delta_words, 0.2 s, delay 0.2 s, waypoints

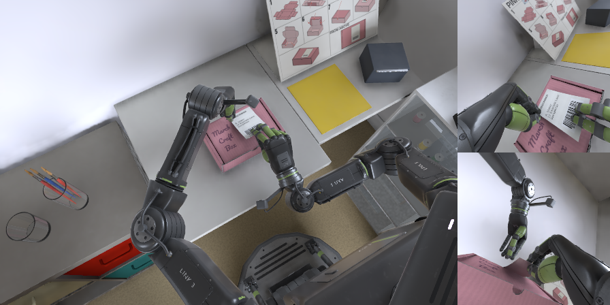R 63 795 390, -45 35 82, -9 -93 35, 0, tips 15 40 124, 24 50 125, 6 53 124, -10 43 56, -22 42 51. L -11 794 445, 15 98 -12, -10 -11 -99, 0, tips 14 -38 124, 21 -48 125, 4 -50 125, -12 -51 122, -28 -53 109. Base. Camera 903, -2 92 38, 100 2 0

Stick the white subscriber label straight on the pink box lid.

R right 2 down 10 near 3 tipnear 3 tipright 2 open 1t502508497i499494498m500496498r500500500l501500500 L right 15 down 6 away 4 tipaway 0t500495499i501498500m500500500r500500500l500500500 B499500500
